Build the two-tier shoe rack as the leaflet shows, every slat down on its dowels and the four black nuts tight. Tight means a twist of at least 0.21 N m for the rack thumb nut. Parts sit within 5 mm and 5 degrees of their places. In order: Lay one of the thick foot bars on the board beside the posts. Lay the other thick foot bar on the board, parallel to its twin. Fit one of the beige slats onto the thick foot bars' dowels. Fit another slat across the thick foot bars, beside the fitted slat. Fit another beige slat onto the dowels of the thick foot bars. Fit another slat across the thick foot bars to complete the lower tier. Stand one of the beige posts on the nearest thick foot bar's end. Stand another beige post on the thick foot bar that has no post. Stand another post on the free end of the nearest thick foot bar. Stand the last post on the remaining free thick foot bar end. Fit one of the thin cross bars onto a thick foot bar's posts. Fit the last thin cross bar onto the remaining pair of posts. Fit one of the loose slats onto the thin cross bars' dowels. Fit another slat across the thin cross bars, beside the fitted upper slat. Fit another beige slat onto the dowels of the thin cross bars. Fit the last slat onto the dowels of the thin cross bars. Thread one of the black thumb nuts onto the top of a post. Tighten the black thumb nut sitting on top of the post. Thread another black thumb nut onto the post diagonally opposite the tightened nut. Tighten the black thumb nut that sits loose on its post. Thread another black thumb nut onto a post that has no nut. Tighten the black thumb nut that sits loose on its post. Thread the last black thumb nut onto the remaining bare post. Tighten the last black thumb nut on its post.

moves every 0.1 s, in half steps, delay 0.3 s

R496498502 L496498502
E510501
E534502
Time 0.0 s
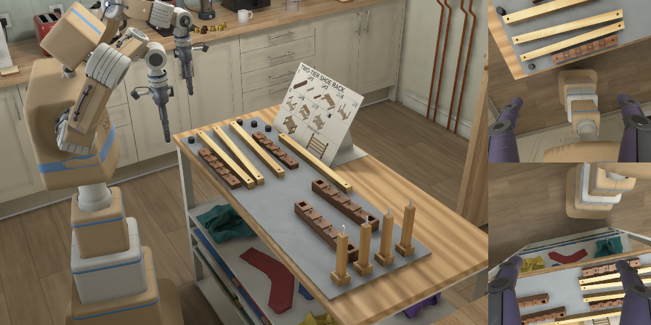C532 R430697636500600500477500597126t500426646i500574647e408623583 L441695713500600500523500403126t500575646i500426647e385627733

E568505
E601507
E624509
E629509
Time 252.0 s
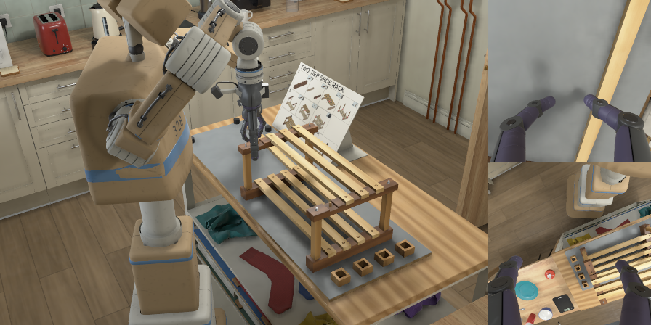C532 R499653534500600500495500600126t500426646i500574647e476584484 L498763732500600500577501564039t500528647i500472647e461655713

B498502497
B494508490
B487517479
L494498501 B481526469
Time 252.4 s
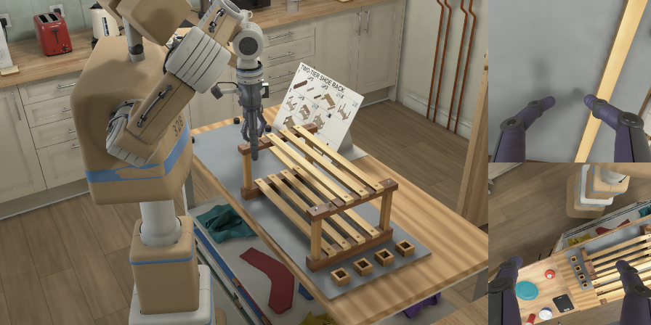C532 R499653534500600500495500600126t500426646i500574647e476584484 L499763732500600500577501564039t500528647i500472647e462655712

B476533461
B474537456
B473537455
B474536456
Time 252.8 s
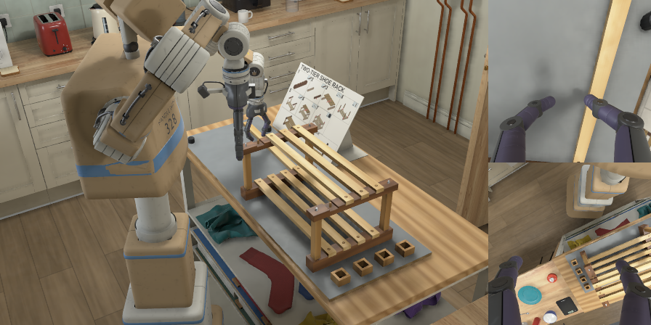C532 R489653536500600500502500600126t500426646i500574647e466584488 L503763734500600500581500558039t500528647i500472647e463655717

B476533460
B480527467
B486518478
B493509490
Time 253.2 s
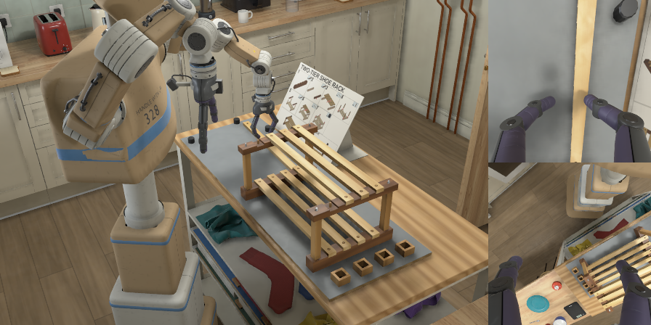C532 R472653545500600500515500599126t500426646i500574647e442584498 L510763738500600500588501547039t500528647i500472647e470656725

hold
hold
hold
hold
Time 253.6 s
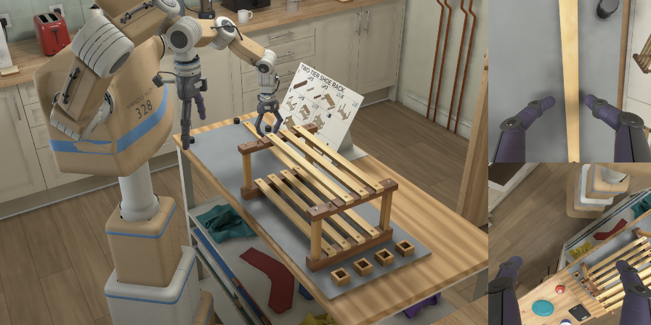C532 R464653549500600500520500598126t500426646i500574647e430584505 L514763740500600500591501543039t500528647i500472647e473655730

hold
hold
hold
hold
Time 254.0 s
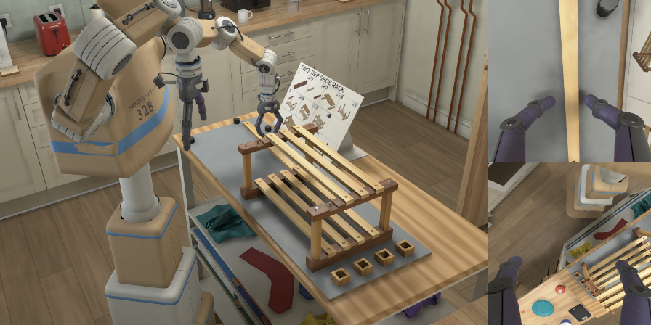C532 R465653548500600500520500598126t500426646i500574647e430584505 L514763739499600500590501543039t500528647i500472647e473655730

hold
hold
L497512501
L497530501
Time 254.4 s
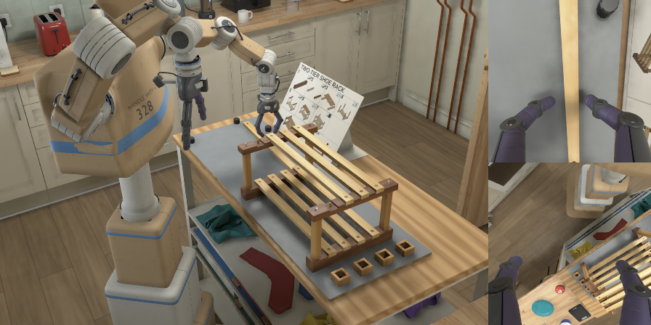C532 R465653548500600500520500598126t500426646i500574647e430584505 L514763739500600500590501543039t500528647i500472647e473655730

L499548502
L499556502
L498548499
L498532499
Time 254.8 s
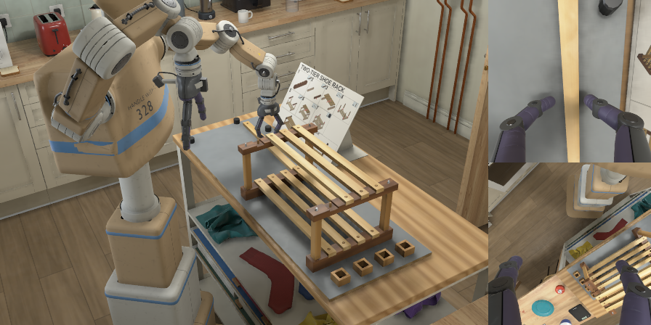C532 R465653548500600500520500598126t500426646i500574647e430584505 L514768740499600499590501543039t500528647i500472647e474658728

L498514499
L496502498
Lt500501500
hold
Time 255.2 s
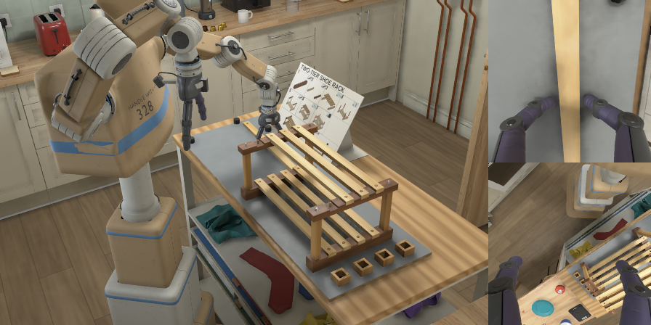C532 R465653548500600500520500598126t500426646i500574647e430584505 L514777740499600499590501543039t500528646i500472647e476669719

Lt500495500i500505500
hold
hold
Lt500494500i500505500
L493498497500500500500t500494500i500505500
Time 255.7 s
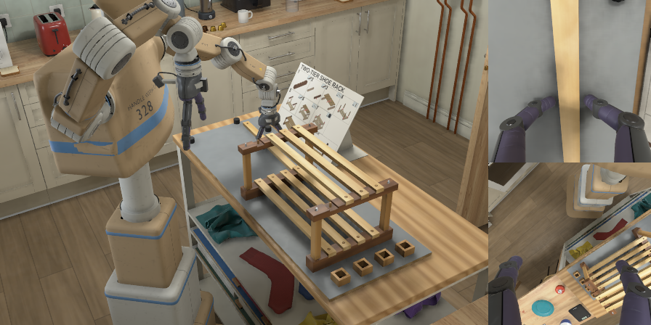C532 R465653548500600500520500598126t500426646i500574647e430584506 L514777740500600500590500543038t500528646i500473647e476670719

Lt500493499i500502500
Lt500493499i500500499
Lt500493499
Lt500493498i500509498
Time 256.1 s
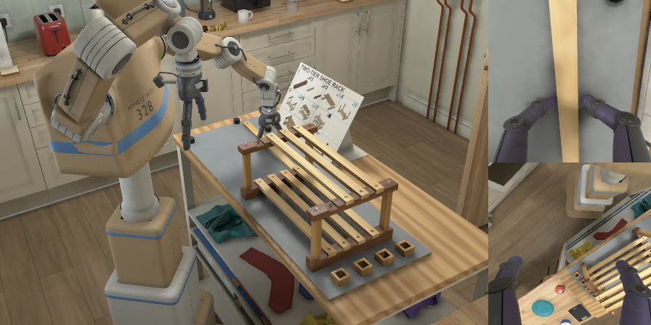C532 R465653548500600500520500598126t500426646i500574647e430584506 L515777740500600500591500543031t500525647i500477647e476670719

Lt500481492i500528489
Lt500471484i500543476
Lt500467481i500545472
L493494497
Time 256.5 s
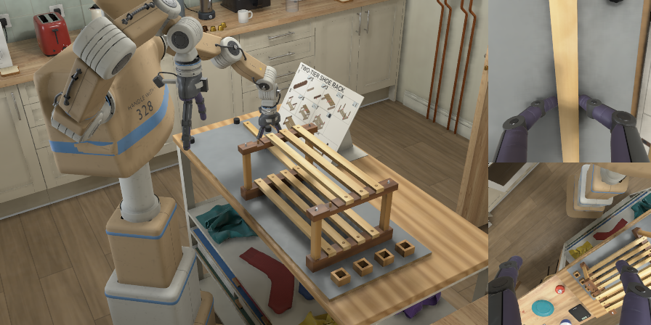C532 R465653548500600500520500598126t500426646i500574647e430584506 L515777740500600500591500543025t500520646i500477646e476670719

L495482497
L496462498t500469483
L495434497
L496408498
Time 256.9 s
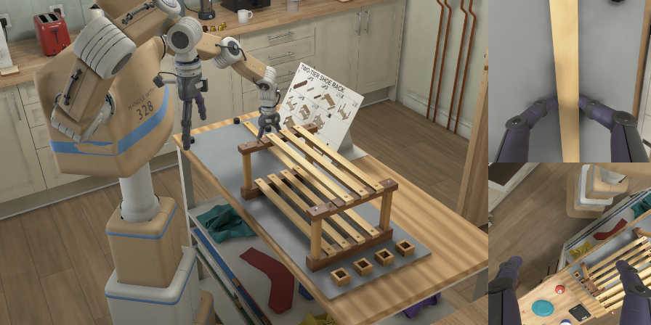C532 R465653548500600500520500598126t500426646i500574647e430584505 L514778740500600500591500542021t500517645i500480646e476670719

L496390498
L495382496
L497378497
L496382498
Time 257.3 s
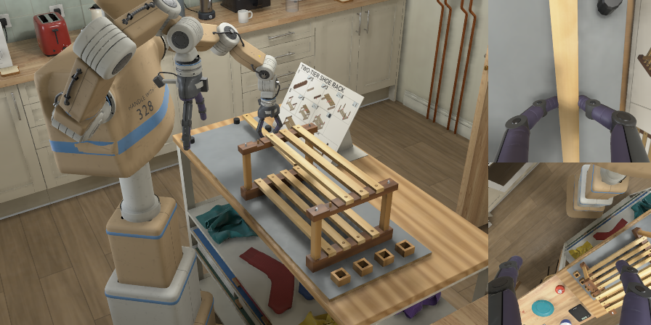C532 R465653548500600500520500598126t500426646i500574647e430584505 L514766740500600500591500543020t500517645i500480646e473658729

L496382498
L497378497
Re505500504 L497386488e494454504
L499394473e502450496
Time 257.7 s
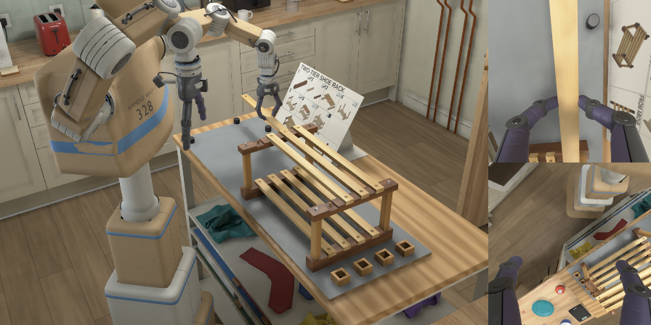C532 R465653548500600500520500598126t500426646i500574647e430584505 L514742740501600500591499542020t500517645i500480646e467644738

L505426436e514460489
L508468402e531472477
L508490383e541478468
L509496381499498502500e546482462
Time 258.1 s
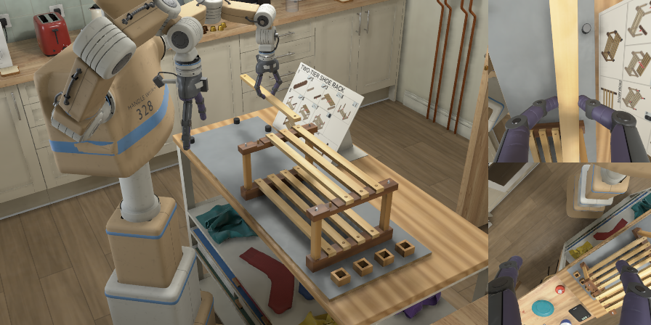C532 R465653548500600500520500598126t500426646i500574647e430584505 L514719738501600500591499542020t500517645i500480646e463634740

L509500385
L508502383e552484449
L508500383498498499500e554482441
L508500383e555488433
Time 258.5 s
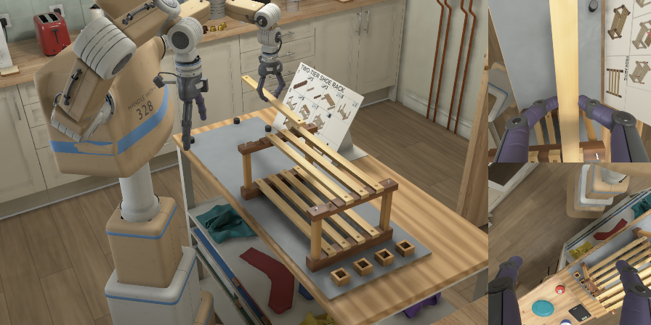C532 R465653548500600500520500598126t500426646i500574647e430584505 L517715716500600501590500543020t500517645i500480646e470629735

L507500384e553494428
L509502385
L509500385498498499500
L508500383
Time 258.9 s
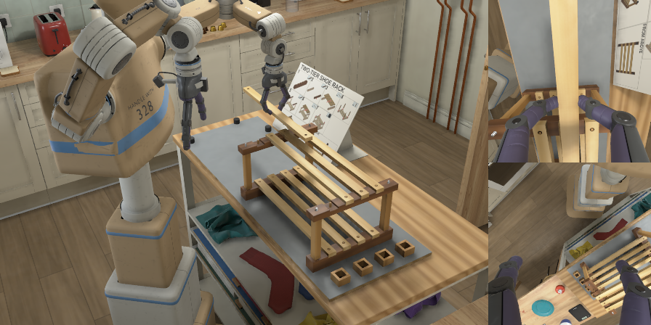C532 R465653548500600500520500598126t500426646i500574647e430584505 L519716692500600501590500544020t500517645i500480646e481626723

L509500385
L508502383
L509502385500498500500
L510500383
